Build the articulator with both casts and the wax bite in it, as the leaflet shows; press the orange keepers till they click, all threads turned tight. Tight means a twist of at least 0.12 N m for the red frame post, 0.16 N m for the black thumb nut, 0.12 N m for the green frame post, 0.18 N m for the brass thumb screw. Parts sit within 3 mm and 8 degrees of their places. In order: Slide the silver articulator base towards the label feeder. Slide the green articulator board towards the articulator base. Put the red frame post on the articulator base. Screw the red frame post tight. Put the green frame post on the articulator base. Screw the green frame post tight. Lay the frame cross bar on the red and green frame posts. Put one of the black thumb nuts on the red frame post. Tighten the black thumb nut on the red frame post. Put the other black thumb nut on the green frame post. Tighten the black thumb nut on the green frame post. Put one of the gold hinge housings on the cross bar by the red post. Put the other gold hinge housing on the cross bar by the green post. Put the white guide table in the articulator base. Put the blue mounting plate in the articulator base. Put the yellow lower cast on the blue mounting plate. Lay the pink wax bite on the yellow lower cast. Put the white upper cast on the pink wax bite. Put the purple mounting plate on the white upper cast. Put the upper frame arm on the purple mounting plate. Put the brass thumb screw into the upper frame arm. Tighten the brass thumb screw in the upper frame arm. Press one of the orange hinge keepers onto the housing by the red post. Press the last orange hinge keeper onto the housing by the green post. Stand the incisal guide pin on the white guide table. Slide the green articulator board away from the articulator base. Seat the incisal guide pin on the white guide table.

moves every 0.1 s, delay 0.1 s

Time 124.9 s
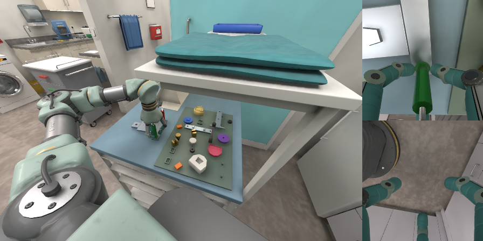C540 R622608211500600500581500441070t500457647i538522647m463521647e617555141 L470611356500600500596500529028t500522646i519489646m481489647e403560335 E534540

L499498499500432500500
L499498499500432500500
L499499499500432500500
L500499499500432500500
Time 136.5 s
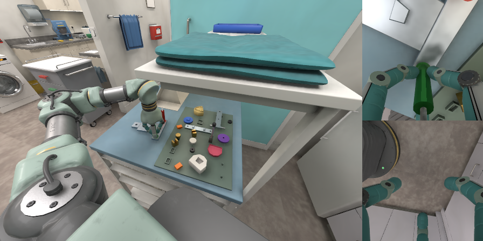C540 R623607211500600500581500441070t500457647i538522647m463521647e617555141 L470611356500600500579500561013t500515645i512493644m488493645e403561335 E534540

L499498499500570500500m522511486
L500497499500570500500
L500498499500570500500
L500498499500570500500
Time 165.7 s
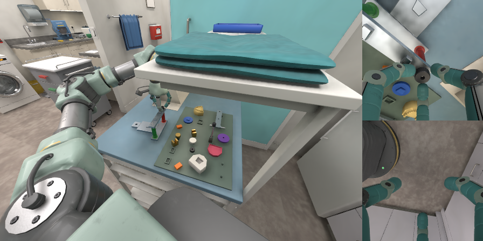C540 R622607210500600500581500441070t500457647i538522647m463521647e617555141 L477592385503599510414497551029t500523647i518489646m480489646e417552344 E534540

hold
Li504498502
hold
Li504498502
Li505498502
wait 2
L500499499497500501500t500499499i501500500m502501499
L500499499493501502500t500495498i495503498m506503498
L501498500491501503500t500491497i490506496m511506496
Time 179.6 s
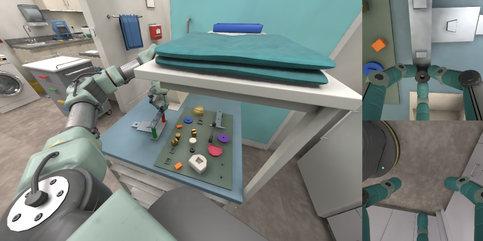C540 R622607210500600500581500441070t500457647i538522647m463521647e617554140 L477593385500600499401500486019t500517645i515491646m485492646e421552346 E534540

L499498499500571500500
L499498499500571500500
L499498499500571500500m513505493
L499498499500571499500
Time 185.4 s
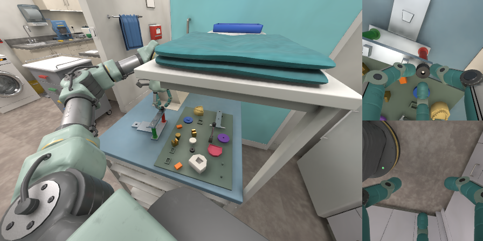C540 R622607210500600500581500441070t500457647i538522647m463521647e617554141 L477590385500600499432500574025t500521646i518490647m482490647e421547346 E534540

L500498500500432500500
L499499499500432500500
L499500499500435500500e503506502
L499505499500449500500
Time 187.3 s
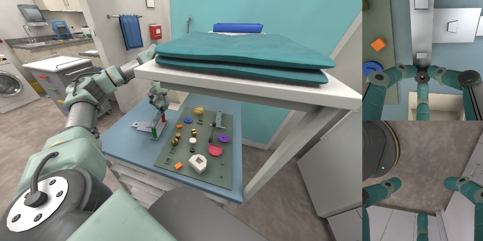C540 R622607210500600500581500441070t500457647i538522647m463521647e617554140 L477593385500600499401500483018t500517645i514491646m484492646e421553346 E534540

L500498499500571500500
L500499499500571500500
L499499499500571500500
L499499499500571500500
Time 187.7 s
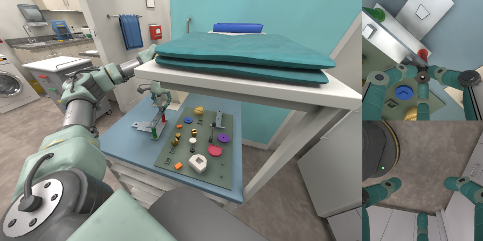C540 R622607210500600500581500441070t500457647i538522647m463521647e617554140 L477593385500600499420500560018t500517645i514491645m484492646e421549346 E534540

L499499499500571500500
L500499499500571500500m514505494
L500499499500571500500
L500499499500571500500
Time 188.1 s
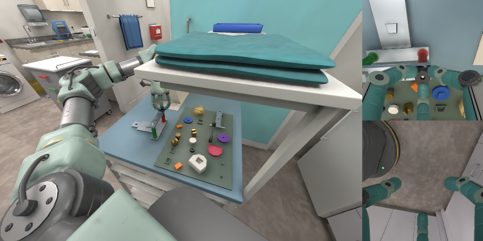C540 R622607210500600500581500441070t500457647i538522647m463521647e617554141 L477593385499600500489500599018t500517645i514491645m484492646e420546345 E534540

L499499498500570500500
L499499498500570500500
L499499498500571500500
L499499499500571500500
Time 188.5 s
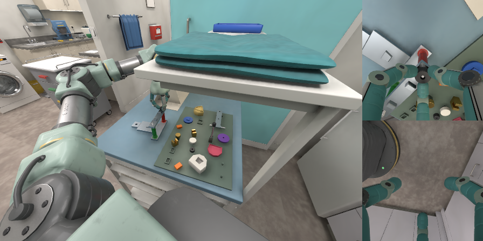C540 R622607210500600500581500441070t500457647i538522647m463521647e617554140 L477593385499600500565500576018t500517645i515492645m485492646e420544345 E534540

L499499499500571500500
L499499499500571500500
L499499499500571500500
L499499499500571500500
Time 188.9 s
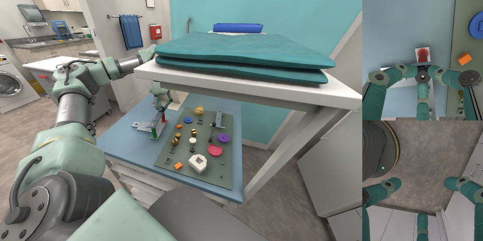C540 R622607210500600500581500441070t500457647i538522647m463521647e617554140 L477593385500600500600500504018t500517645i515492646m485492646e420542344 E534540

L499499499500571500500
L499499499500571500500
L499499499500571500500
L499499499500571500500t500494498i491505496m510504496
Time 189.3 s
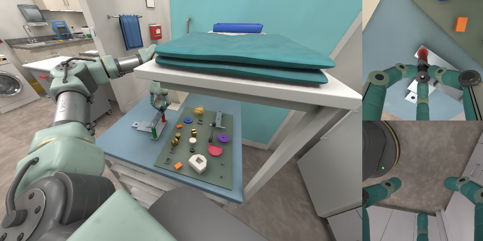C540 R622607210500600500581500441070t500457647i538522647m463521647e617554141 L477593385500600500571500430018t500517645i515492646m485492646e420540344 E534540

L499499499500570500500t500498499i497502499m503501499e503489499
L499499499500567500500t500501500i501500500m499500500
L499499499500548500500t500501500i501500500
L499499499500526500500
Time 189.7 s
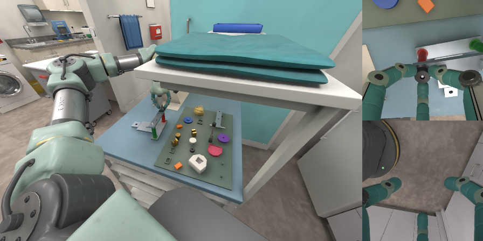C540 R622607210500600500581500441070t500457647i538522647m463521647e617554141 L477593385500600500500500400021t500518646i516491646m483491646e420537343 E534540

hold
Li499501499
Lm501499500
hold
L499496499500498500500m501499499
L499490499500495500500t500500499
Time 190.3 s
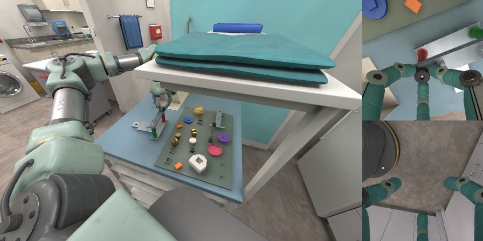C540 R622607210500600500581500441070t500457647i538522647m463521647e617554141 L477593385500600500486500401022t500519646i517490646m483491646e420536343 E534540

L500487500500482500500i498502499
L500489500500463500500
L500494499500446500500t500500501i500501500m499500501
L499498499500437500500t500501501i502499501m498499501
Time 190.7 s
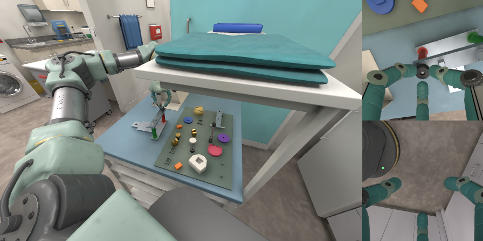C540 R622607210500600500581500441070t500457647i538522647m463521647e617554141 L477590385500600500503500400021t500519645i516491645m484491645e420535343 E534540

L499499499500434500500t500502501i502498501
L499499499500433500500t500502501i502498501
L499499499500432500500
L499499499501432500500
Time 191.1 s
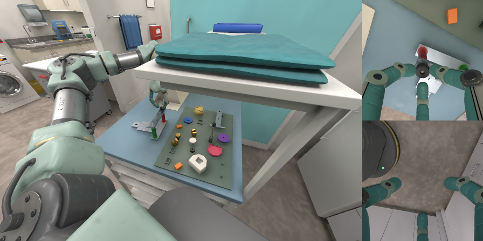C540 R622607210500600500581500441070t500457647i538522647m463521647e617554141 L477590385500600500570500429024t500520646i517490646m482490646e420537344 E534540

L499499499501432500500
L499499499500432500500
L499499499500432500500
L499499500500433500500
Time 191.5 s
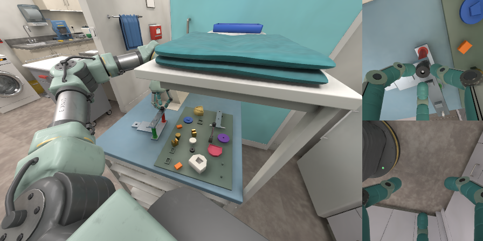C540 R622607210500600500581500441070t500457647i538522647m463521647e617554141 L477590385500600500600500499025t500521647i518490646m482490646e420539344 E534540

L500498499500433500500
L500498499500433500500
L500499499500432500500
L499499499500432500500
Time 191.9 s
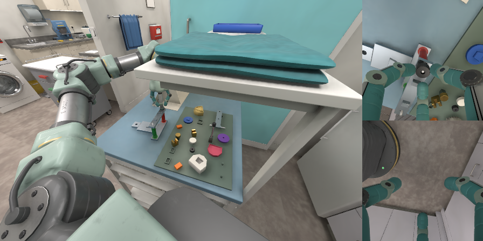C540 R622607210500600500581500441070t500457647i538522647m463521647e617554141 L477590385500600500572501570025t500521647i518490646m482490646e421541345 E534540

L499499499500432500500
L499499499500432500500
L499499499500433500500
L499499500500433500500
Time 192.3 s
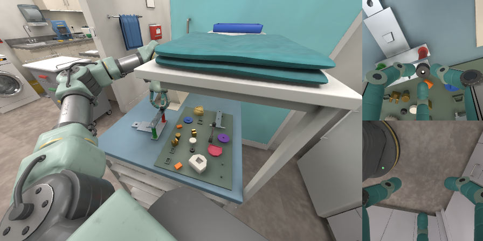C540 R622607210500600500581500441070t500457647i538522647m463521647e617554141 L477590385500600499501501600025t500521647i518490646m482490646e421544345 E534540

L499499499500433500500
L499499499500432500500
L500499499500432500500
L500499499500432500500
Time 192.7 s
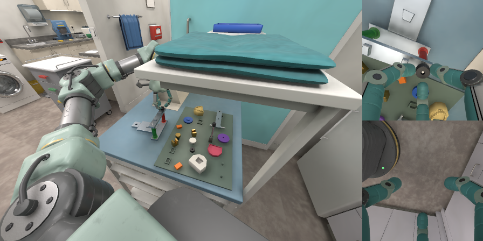C540 R622607210500600500581500441070t500457647i538522647m463521647e617554141 L477590385500600499431500572025t500521647i518490646m482490646e421547346 E534540

L500499499500433500500
L499498499500433500500
L499502499500441500500
L499508499500456500500
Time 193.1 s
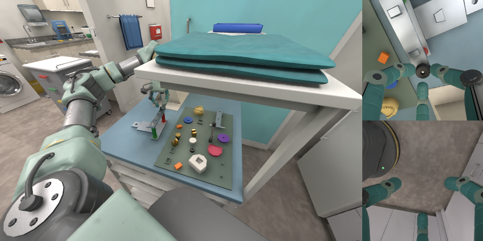C540 R622607210500600500581500441070t500457647i538522647m463521647e617554141 L477590385500600500400500502025t500521647i518490646m482490646e421550346 E534540

L499511499500474500500
L499508499500488500500
hold
hold
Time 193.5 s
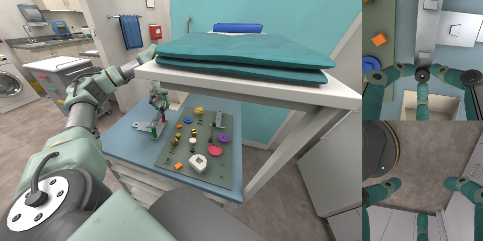C540 R622607210500600500581500441070t500457647i538522647m463521647e617554141 L477593385500600500407500463025t500521647i518490646m482490646e421553346 E534540

Lt500495500i496502500m504502500
hold
Lt500499500i499500500m501500500
Lt500498498i495503497m504502497
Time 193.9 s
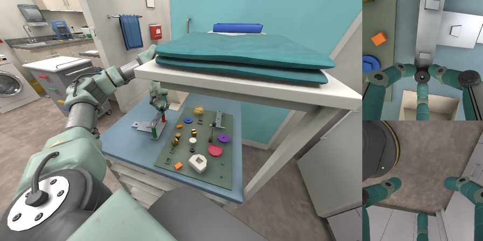C540 R622607210500600500581500441070t500457647i538522647m463521647e617554141 L477593385500600500407500462022t500518647i516490647m483490647e421553346 E534540

Lt500493496i490506494m510505494
Lt500490495i487508493m513508493
Lm512507494
Lt500495498i492504496m508504497
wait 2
L499498500500523500500
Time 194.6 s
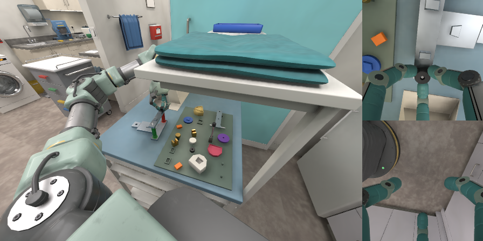C540 R622607210500600500581500441070t500457647i538522647m463521647e617554141 L477593385500600500407500462019t500517646i515491646m484491646e421553346 E534540

L499498500500545500500
L500498500500564500500
L500498499500569500500
L500498499500570500500t500494497i491506495m510505495
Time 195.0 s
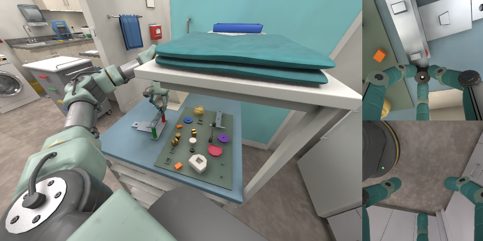C540 R622607210500600500581500441070t500457647i538522647m463521647e617554141 L477593385500600499401500511019t500517646i515491646m484491646e421552346 E534540

L499498499500571500500t500492497i490506495m511505495
L499498499500571500500t500491496i488507494m512506494
L499498499500571500500
L500498499500571500500t500492496
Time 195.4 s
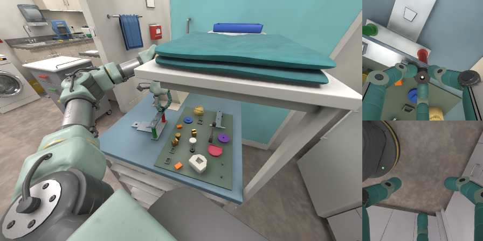C540 R622607210500600500581500441070t500457647i538522647m463521647e617554140 L477593385500600499440500580019t500517646i515491646m484491646e421548346 E534540

L500498499500571500500
L500498499500571500500
L500498499500571500500
L500498499500571500500
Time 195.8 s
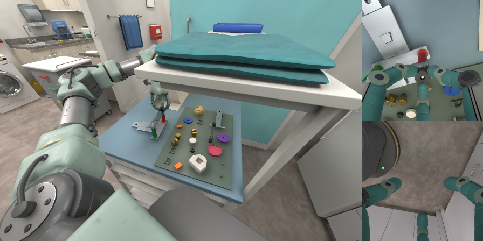C540 R622607210500600500581500441070t500457647i538522647m463521647e617554140 L477593385499600500517501598019t500517646i515492646m484491646e421546345 E534540

L499498499500570499500
L499498499500570499500
L499498499500571500500
L499498499500571500500
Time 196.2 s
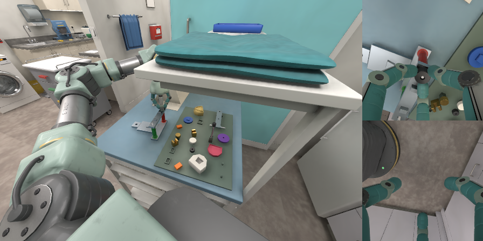C540 R622607210500600500581500441070t500457647i538522647m463521647e617554140 L477593385500600500584500555019t500517646i515492646m484492646e420543345 E534540

L500498499500571500500
L499498499500571500500
L499498499500571500500
L499498499500571500500
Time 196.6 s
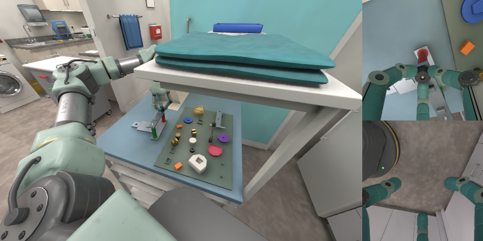C540 R622607210500600500581500441070t500457647i538522647m463521647e617554140 L477593385500600500597500476019t500517646i515492646m484492646e420541344 E534540

L499498499500571500500
L499498500500571499500
L499498500500571499500t500494497i491505495m509504495
L499498500500570500500t500498499i497502499m503501499
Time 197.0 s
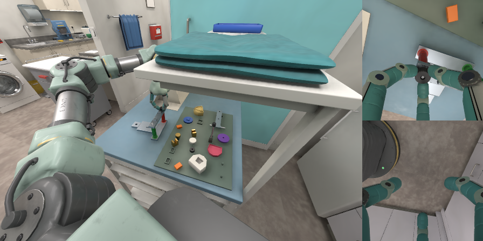C540 R622607210500600500581500441070t500457647i538522647m463521647e617554140 L477593385500600500549500413019t500517646i515492646m484492646e420539344 E534540

L499498500501567500500t500501500i501499500m499499500
L500498499500548500500m499499500
L499498499500526500500
L499499499500509500500
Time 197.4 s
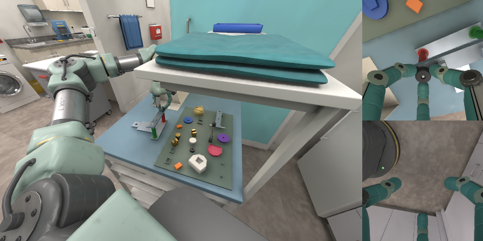C540 R622607210500600500581500441070t500457647i538522647m463521647e617554141 L477593386500600500482500402023t500520646i516491646m483491646e420537344 E534540

hold
hold
L499493499500497500500
L499487499500490500500
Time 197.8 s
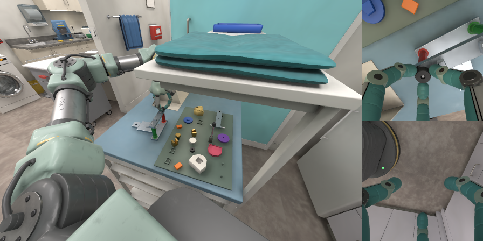C540 R622607210500600500581500441070t500457647i538522647m463521647e617554141 L477593386500600500478500402022t500520646i516491646m483491646e420537344 E534540

L500487500500471500500t500499499
L500492499500452500500
L499497499500438500500t500501500i501499500m499499500
L499499499500432500500t500502501m499499501
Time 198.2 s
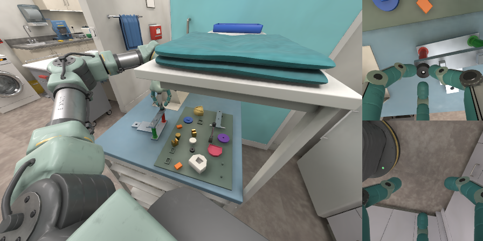C540 R622607210500600500581500441070t500457647i538522647m463521647e617554141 L477590386500600500513500401022t500519645i516491646m483491646e421536344 E534540

L499499499500430500500
L499499499500430500500i501499501
L499499499500430500500
L499499499500430500500
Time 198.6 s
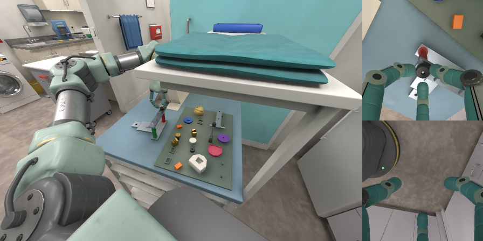C540 R622607210500600500581500441070t500457647i538522647m463521647e617554141 L477590386500600500580500441025t500520646i518490646m482490647e421538344 E534540

L499499499500430500500
L499498500500430500500e503502502
L500499499500430500500
L500498499501430500500
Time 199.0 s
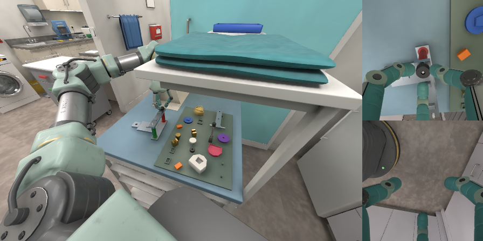C540 R622607210500600500581500441070t500457647i538522647m463521647e617554141 L477590386500600500598501517025t500520646i518489647m482490647e421540345 E534540

L500499499501430500500
L499499499500430500500
L499499499500430500500
L499499499500430500500
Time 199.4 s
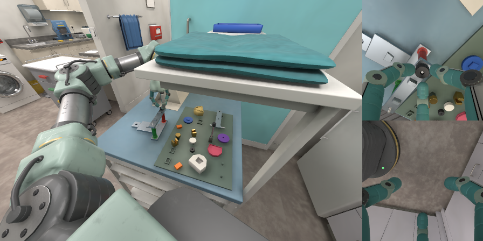C540 R622607210500600500581500441070t500457647i538522647m463521647e617554141 L477590386500600500555500583025t500520646i518489647m482490647e421542345 E534540

L499499499500430500500
L499499499500430500500
L499499500500430500500
L500499499500430500500
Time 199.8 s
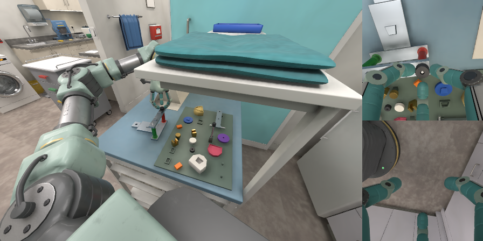C540 R622607210500600500581500441070t500457647i538522647m463521647e617554141 L477590386500600500478500597025t500520646i518489647m482490647e421545345 E534540

L500499499500431500500
L500498499500431500500
L499499499500430500500
L499499500500430500500
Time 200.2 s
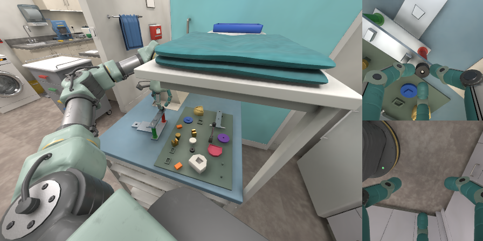C540 R622607210500600500581500441070t500457647i538522647m463521647e617554141 L477590386500600500414500552025t500520646i518489647m482490647e421548346 E534540

L499499499500430500500
L499500499500433500500
L499505499500447500500
L500510499500464500500
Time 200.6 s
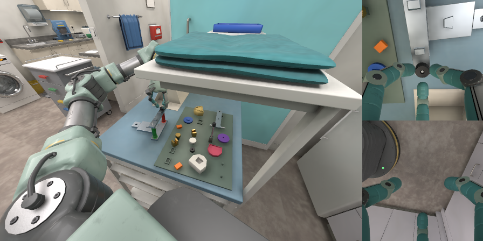C540 R622607210500600500581500441070t500457647i538522647m463521647e617554141 L477590386500600500403500475025t500520646i518489647m482490647e422551347 E534540

L500509499500482500500
L499505499500492500500
L499501499
Lt500497501i496503500m504502500
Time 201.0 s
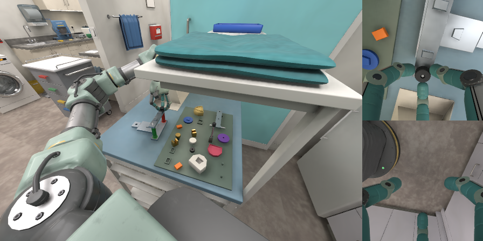C540 R622607210500600500581500441070t500457647i538522647m463521647e617554140 L477593386500600500412500453025t500520646i518489647m482490647e422554347 E534540

Lt500496501i495503500m505502500
Lt500495500i495503500m505502500
Lt500496498i495503497m504502498
Lt500489494i486508491m513508492
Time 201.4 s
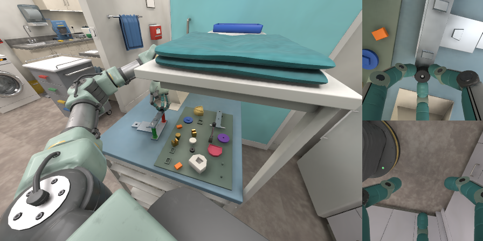C540 R622607210500600500581500441070t500457647i538522647m463521647e617554141 L477593386500600500412500453021t500518648i516490648m484491648e422554347 E534540

Lt500483491i479513486m521512486
Lt500482490i477514485m522513485
Lm522512486
Lt500485492i481512488m518510489
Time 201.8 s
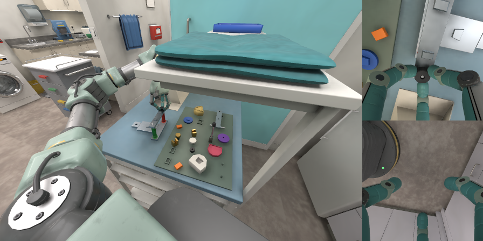C540 R622607210500600500581500441070t500457647i538522647m463521647e617554141 L477593386500600499412500453018t500517646i515491646m486492646e422554347 E534540

Lt500488494i484510491m515508492
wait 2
L499498500500523500500
L499498500500546500500
L499498499500564500500
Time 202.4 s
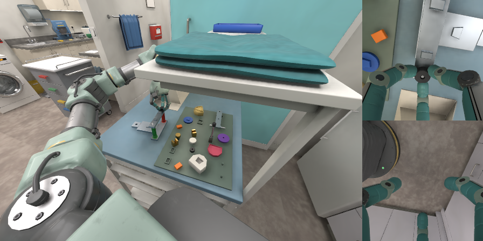C540 R622607210500600500581500441070t500457647i538522647m463521647e617554141 L477593386500600499407500464018t500517646i515491646m485492646e422554347 E534540

L500498499501569500500
L499498499500570500500t500486493i482512489m518509490
L499498500500571500500t500484492i481514487m520510488
L499498500500571500500t500482491i479515486m522512486
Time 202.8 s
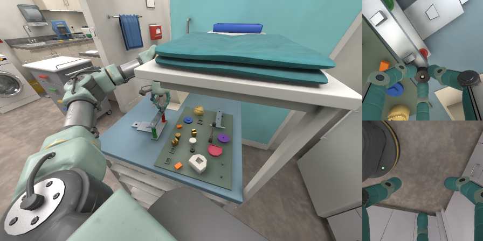C540 R622607210500600500581500441070t500457647i538522647m463521647e617554141 L477593386500600499409500541018t500517646i515491646m485492646e421551346 E534540

L499498499500571500500
L499498499500571500500
L499498499500571500500
L499498499500571500500
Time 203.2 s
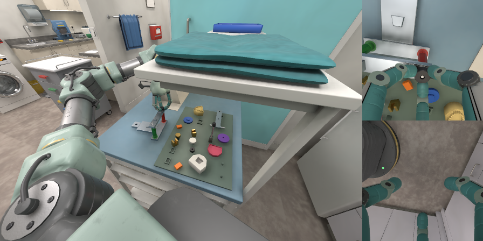C540 R622607210500600500581500441070t500457647i538522647m463521647e617554140 L477593386499600499467500595018t500517646i515491646m486492646e421547346 E534540

L499498499500571499500
L499498499500571499500
L499498499500571499500
L499498499501571500500
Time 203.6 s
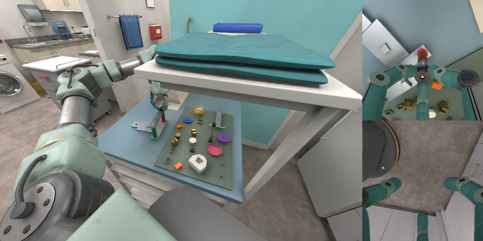C540 R622607210500600500581500441070t500457647i538522647m463521647e617554140 L477593386500600499547501588018t500517646i515491646m486492646e420545345 E534540

L499498500501571500500
L499498500500571500500
L500498500500571500500
L500498499500571500500
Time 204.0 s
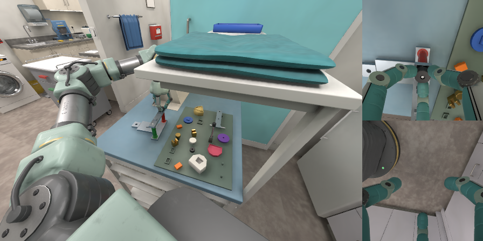C540 R622607210500600500581500441070t500457647i538522647m463521647e617554141 L477593386500600500597500526018t500517646i514491646m485492646e420543345 E534540

L500498499500571500500t500488494i486512491m516507491
L500498499500572500500t500486493i485515489m520506489
L500498499500572500500t500487493i487515490m520504490
L499498499500572500500t500485493i485517489m522505489
